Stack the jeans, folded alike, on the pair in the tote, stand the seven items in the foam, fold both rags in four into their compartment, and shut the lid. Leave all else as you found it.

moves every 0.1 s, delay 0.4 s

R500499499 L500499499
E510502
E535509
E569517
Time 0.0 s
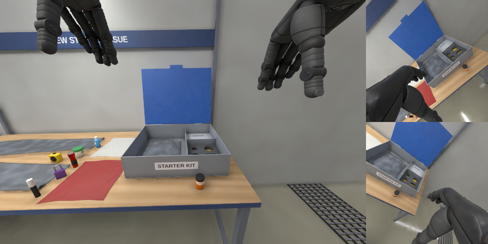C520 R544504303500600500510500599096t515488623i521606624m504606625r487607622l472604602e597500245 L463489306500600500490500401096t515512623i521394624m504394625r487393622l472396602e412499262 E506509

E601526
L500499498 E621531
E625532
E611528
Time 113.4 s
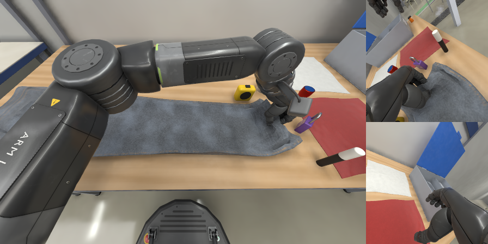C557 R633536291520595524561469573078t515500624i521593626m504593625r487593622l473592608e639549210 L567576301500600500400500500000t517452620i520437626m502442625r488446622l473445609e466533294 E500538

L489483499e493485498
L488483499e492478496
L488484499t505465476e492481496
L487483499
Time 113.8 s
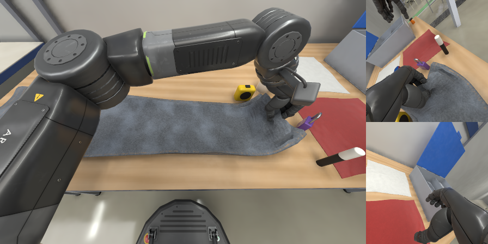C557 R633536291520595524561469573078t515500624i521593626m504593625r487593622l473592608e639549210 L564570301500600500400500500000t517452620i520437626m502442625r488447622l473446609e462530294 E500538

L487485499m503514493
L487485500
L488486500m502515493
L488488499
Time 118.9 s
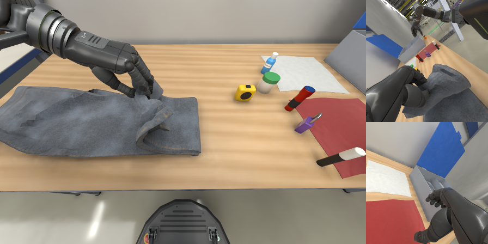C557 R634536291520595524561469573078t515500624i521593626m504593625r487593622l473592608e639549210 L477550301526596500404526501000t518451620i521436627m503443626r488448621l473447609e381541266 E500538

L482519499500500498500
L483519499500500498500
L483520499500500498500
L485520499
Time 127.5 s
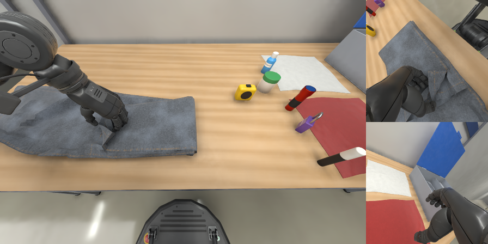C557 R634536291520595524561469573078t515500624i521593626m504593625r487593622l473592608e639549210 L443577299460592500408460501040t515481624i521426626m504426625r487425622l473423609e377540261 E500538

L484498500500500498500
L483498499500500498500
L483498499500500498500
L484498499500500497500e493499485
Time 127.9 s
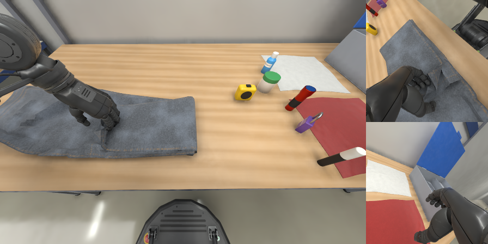C557 R634536291520595524561469573078t515500624i521593626m504593625r487593622l473592608e639549210 L437577299463593500407463501040t515481624i522426625m504426625r487425622l473423609e374542256 E500538

L485498499
L487498499500500498500
L489498499500500498500
L490496500500500497500
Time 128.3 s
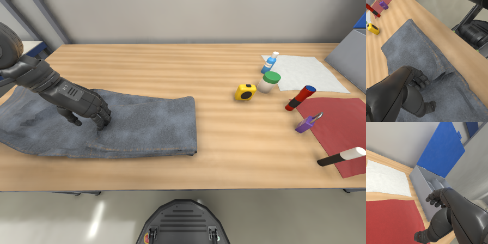C557 R634536291520595524561469573078t515500624i521593626m504593625r487593622l473592608e639549210 L431576299466594501406466501040t515481624i521426626m504426625r487425622l473423609e372543251 E500538

L491493500
L492491499500500498500
L493488499501500498500
L494486499500500498500
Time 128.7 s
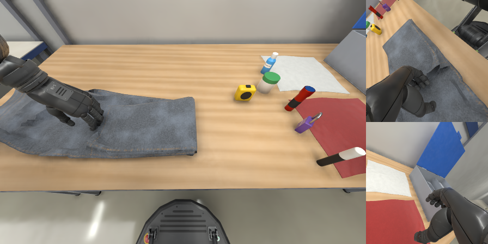C557 R634536292520595524561469573078t515500624i521593626m504593625r487593622l473592608e639549210 L425576299469595500405469501040t515481624i521426626m504426625r487425622l473423609e370543246 E500538

L494484499500500498500
L495484499500500498500
L496484499
L498486499500500499500
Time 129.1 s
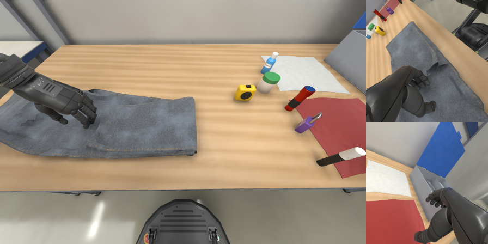C557 R634536291520595524561469573078t515500624i521593626m504593625r487593622l473592608e639549210 L422573299472596501404472501040t515481624i521426626m504426625r487425622l473423609e369543244 E500538

L499488500500500499500
L499492500500500499500
hold
L500498499
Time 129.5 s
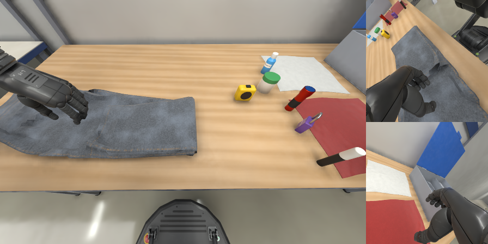C557 R634536291520595524561469573078t515500624i521593626m504593625r487593622l473592608e639549210 L420567299475597501403475501040t515481624i521426626m504426625r487425622l473423609e369542244 E500538

hold
hold
hold
hold
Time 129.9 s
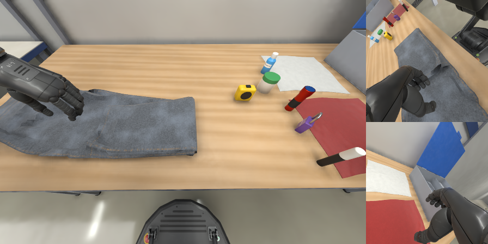C557 R634536291520595524561469573078t515500624i521593626m504593625r487593622l473592608e639549210 L420564299476597501403476501040t515481624i521426626m504426625r487425622l473423609e369541245 E500538

hold
L500500499
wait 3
B500503500
L500499499 B501512500
B503525500
B504538500
B505549500
B506557500
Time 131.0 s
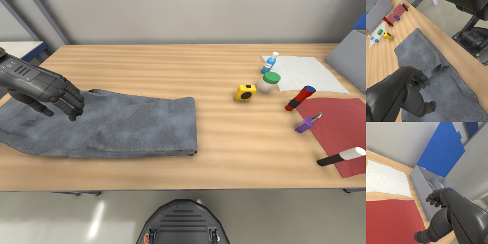C557 R633537292520595524561469573078t515500624i521593626m504593625r487593622l473592608e639549210 L420564299475597501403475501040t515481624i521426626m504426625r487425622l473423609e369541245 E500538

B507562500
B507565500
B507564500
B506562500
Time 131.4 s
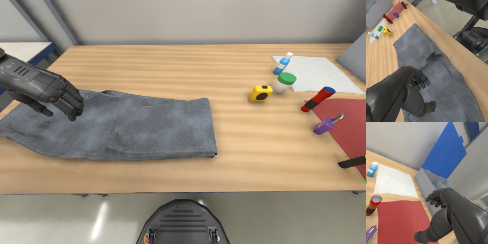C557 R633536292520595524561469573078t515500624i521593626m504593625r487593622l473592608e642548210 L420564299476597501403476501040t515481624i521426626m504426625r487425622l473423609e372541244 E500538

B505555501
B505547501
B504537500
B503524499
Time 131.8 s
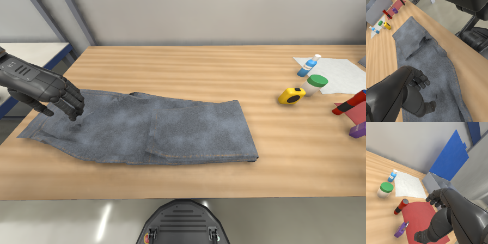C557 R634536292520595524561469573078t515500624i521593626m504593625r487593622l473592608e639549210 L420564299476597501403476501040t515481624i521426626m504426625r487425622l473423609e369541245 E500538

B501511500
hold
hold
hold
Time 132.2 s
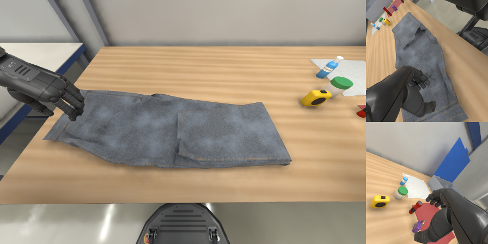C557 R634536291521595524561469572078t515500624i521593626m504593625r487593622l473592608e640549210 L421564299476597501403476501040t515481624i521426626m504426625r487425622l473423609e370541245 E500538

hold
hold
hold
hold
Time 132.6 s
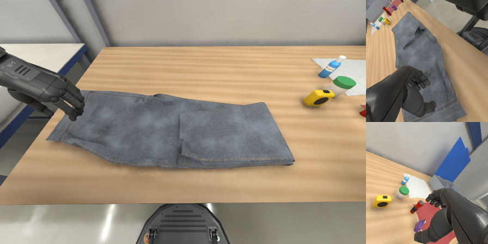C557 R634537291520595524562469572078t515500624i521593626m504593625r487593622l473592608e639549210 L421563299476597501403475501040t515481624i521426626m504426625r487425622l473423609e369541245 E500538

hold
L498499503500500499500t500504500i500495500m500495500r500495500l500495500
L496500507500500497500t500510500i500490500m500490500r500490500l501493500
L495501512500500495500t500515500i500485500m500485500r500485500l500487499
L494502516500500494500l500490499
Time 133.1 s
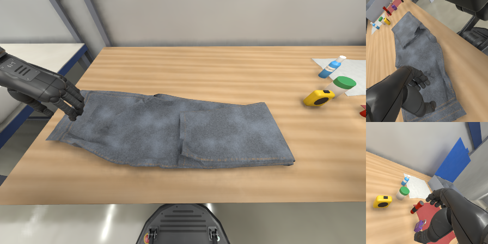C557 R634536291520595524561469573078t515500624i521593626m504593625r487593622l473592608e639549210 L420564299476597501403476501040t515481624i521426626m504426625r487425622l473423609e369541245 E500538

L492501518500500493500
L492501518500500493500l500497499
L492501518500500493500
L493501518500500493500
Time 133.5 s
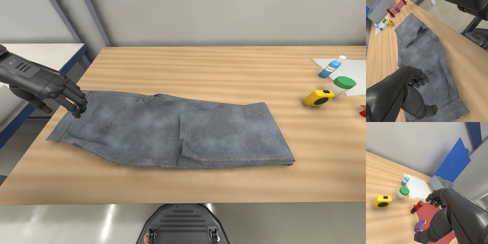C557 R634536292520595524561469573078t515500624i521593626m504593625r487593622l473592608e639549210 L419564303480598500402480501063t515492625i521414626m504414625r487413622l473412609e370542246 E500538

L492501518500500493500
L493502517500500493500
L494501514501500495500
L496501509501500497500
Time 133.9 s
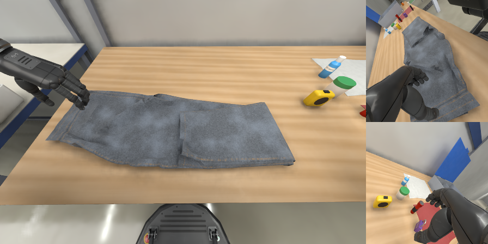C557 R634536291520595524561469573078t515500624i521593626m504593625r487593622l473592608e639549210 L417565310489599500401489501071t515496624i521410626m504410625r487410622l473408608e371543248 E500538

L498499504
L499499501500500499500
hold
hold
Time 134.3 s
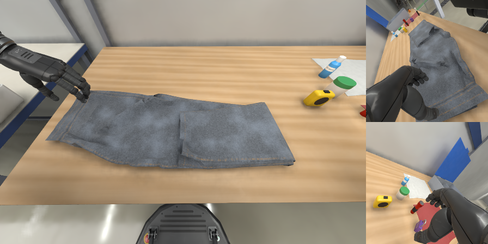C557 R634536291520595524561469573078t515500624i521593626m504593625r487593622l473592608e639549210 L414566318499600500400499501071t515496624i521410626m504410625r487410622l473407608e372544252 E500538

hold
L500502498
L499506498
L498511498
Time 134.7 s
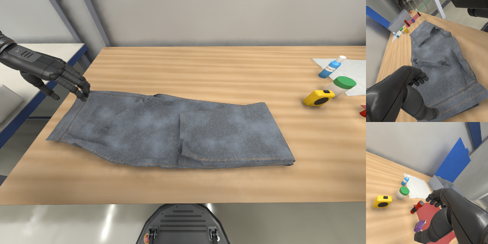C557 R634536291520595524561469573078t515500624i521593626m504593625r487593622l473592608e639549210 L414566318500600500400500501071t515496624i521410626m504410625r487410622l473407608e373544253 E500538

L497513498
L496514498500500499500
L496514498
L497515498e498501496
L498514498
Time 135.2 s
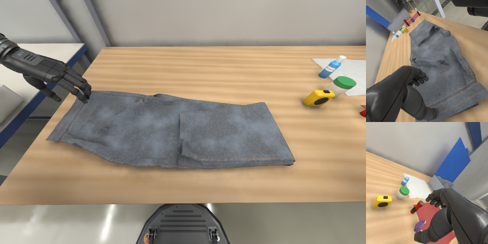C557 R634536291520595524561469573078t515500624i521593626m504593625r487593622l473592608e639549210 L414569318500600500400500501071t515496624i521410626m504410625r487410622l473407608e372545252 E500538

L498510499
L498508498
L499504499
hold
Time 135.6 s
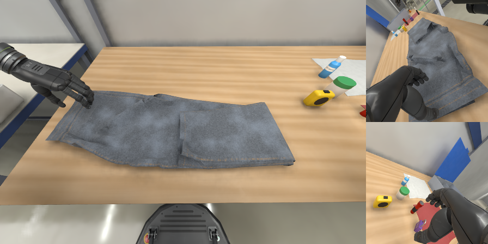C557 R634536291520595524561469573078t515500624i521593626m504593625r487593622l473592608e639549210 L412575318501600500400501501071t515496624i521410626m504410625r487410622l473407608e371547250 E500538

hold
hold
hold
hold
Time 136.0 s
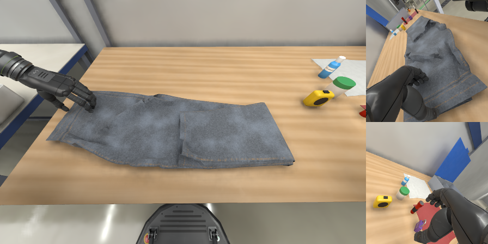C557 R634536292520595524561469573078t515500624i521593626m504593625r487593622l473592608e639549210 L412579318501600500400501501071t515496624i521410626m504410625r487410622l473407608e371547249 E500538

L500501499
L500502499
L499504499
L499504499
L500504499
L500503499
L500504499
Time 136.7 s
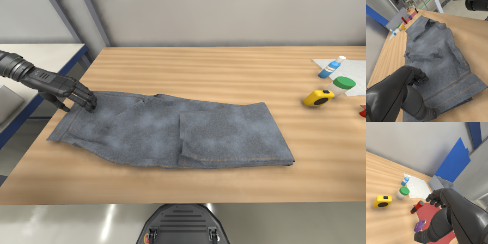C557 R634536292520595524561469573078t515500624i521593626m504593625r487593622l473592608e639549210 L412580318501600500400501501071t515496624i521410626m504410625r487410622l473407608e371548249 E500538

L500504499
L500504499
Lm501499500
L500503499i500499499
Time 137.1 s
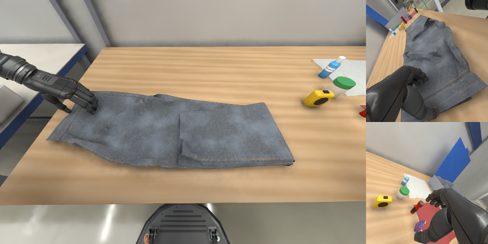C557 R634536292520595524561469573078t515500624i521593626m504593625r487593622l473592608e639549210 L412582318501600500400501501071t515496624i521410626m504410625r487410622l473407608e371548249 E500538

Lt501500500
Lm500498500
Lt501500500
Li500499500m500498501
hold
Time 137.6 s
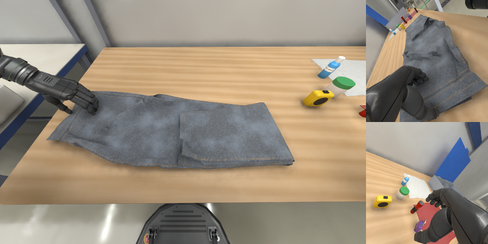C557 R634537292520595524561469573078t515500624i521593626m504593625r487593622l473592608e639549210 L412583318501600500400501501071t515497624i521410626m504411625r487410622l473407608e370549249 E500538

Lm501498501
Lt500496500i500503500m500501500r500505500l500505501
Lt501489500i500507500m500503500r500507500l500507501
L499503499t501483500i500510501m500505500
Lm500505500r500505500l500504500
Lt500488499i500510500m500506500r500505500l500504500
Lt500494499i500508499m500506500r500506500l500505500
Lt500497499r500503500
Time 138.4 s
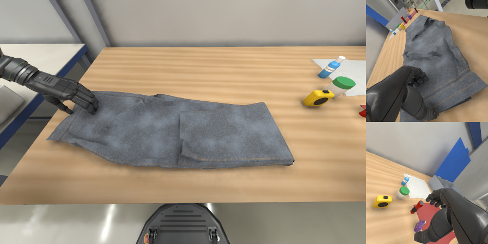C557 R634537292520595524561469573078t515500624i521593626m504593625r487593622l473592608e639549210 L412583318502600500400502501068t515494624i521412625m504411625r487413622l473412609e370549248 E500538

Lt500503500i500503500m500503500r500499500l500500501
Lt500507501i500499501m500501501r500496500l500497501
L498503499t500508501i500498501r500495500l500497500
Lt500507500i500498500l500497500
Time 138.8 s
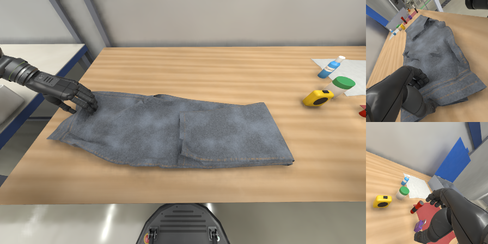C557 R634537292520595524561469573078t515500624i521593626m504593625r487593622l473592608e639549210 L412583318502600500400502501050t515481624i521417625m504415625r487420622l473418609e370549249 E500538

Lt500506500i500498500
Lt500499500i500500499m500501500r500503500l500502500
Lt500489500i500504500m500503500r500506500l500505500
Lt501479497i500509499m500505499
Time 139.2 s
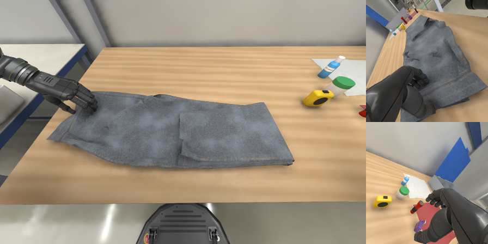C557 R634537292520595524561469573078t515500624i521593626m504593625r487593622l473592608e639549210 L412583318502600500400502501055t515487624i521418626m504415625r487418622l473416610e370549249 E500538

Lt502471495i500514499m500508499
Lt503466490i500520497m500512498r500503500l500503500
Lt502479494i500516498m500511499r500505500l500505500
Lt500495499i500511498m500509499r500508500l500508500
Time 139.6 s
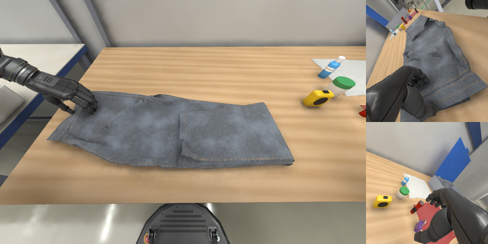C557 R634537292520595524561469573078t515500624i521593626m504593625r487593622l473592608e639549210 L412583318502600500400502501057t515488624i521418625m504415625r487419622l473418610e370549249 E500538

L497503499t499507503i500508499m500505500r500509500l500508500
L497504499t499508504i500506500m500503501r500506499
Lt499512504i500501501m500501501r500500499l499500500
Lt499516504i500497501m500498501r500496499l500495500
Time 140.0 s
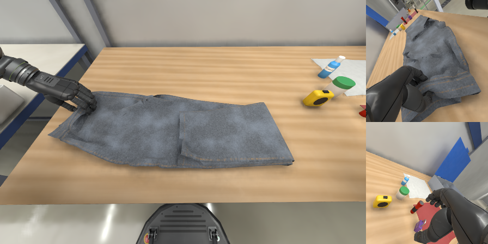C557 R634537292520595524561469573078t515500624i521593626m504593625r487593622l473592608e639549210 L412583318502600500400502501019t517459619i521427625m504423624r487423622l473421610e370549249 E500538

Lt499516502i500495500r500495500l500494500
Lt499513501i500495500
Lt499509500i500495500m500499500
L499503499t500503500i500496501m501499501r500499500
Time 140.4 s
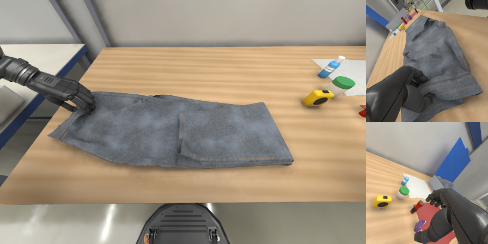C557 R634537292520595524561469573078t515500624i521593626m504593625r487593622l473592608e639549210 L412583318502600500400502501021t516465622i521430625m504428625r487430622l473429610e370549249 E500538

Lt500499500i500496501
Li500498501r500503500l500503500
Lt501483497i500506499m500503499r500505500l500505500
Lt503469491i499514497m500508498
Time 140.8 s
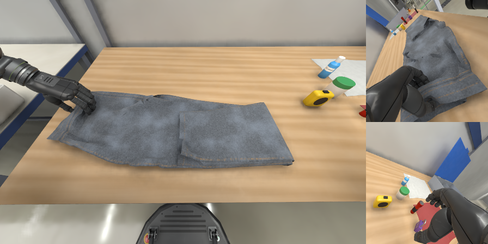C557 R634537292520595524561469573078t515500624i521593626m504593625r487593622l473592608e639549210 L412583318502600500400502501041t515482624i521427625m504425625r487426621l473423610e370549249 E500538

Lt504463486i499519495m500511497r500503500
Lt504467485i499522494m500513497r500504500l500503500
Lt502484493i500516495m500510498r500505500l500505500
L497503500t501491497i500515496r500506500l500506500
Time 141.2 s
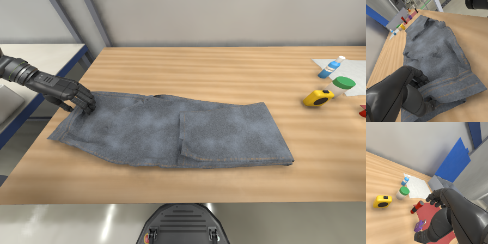C557 R634537292520595524561469573078t515500624i521593626m504593625r487593622l473592608e639549210 L412583318502600500400502501032t515474623i521428625m504426625r487428622l473427610e370549248 E500538

L497504500t500495499i500513497m500508499r500506500l500505500
Lt500495499l500504500
Lt500495499r500505499
Lt502484492i499518494m501510497r500505499l500502500
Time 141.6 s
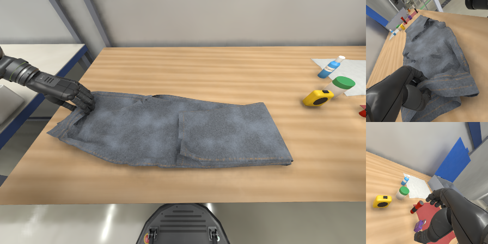C557 R634537292520595524561469573078t515500624i521593626m504593625r487593622l473592608e639549210 L412583318502600500400502501005t517453617i521434624m504432624r487432622l473431610e370549249 E500538

L496504499l500502500
Lt503474484i499523491m501513495
Lt504472483i499525490m500514495r500504499
Lt504471482i500526490l500501500
hold
Lt506471481i504526489m501514495r501504500l500502500
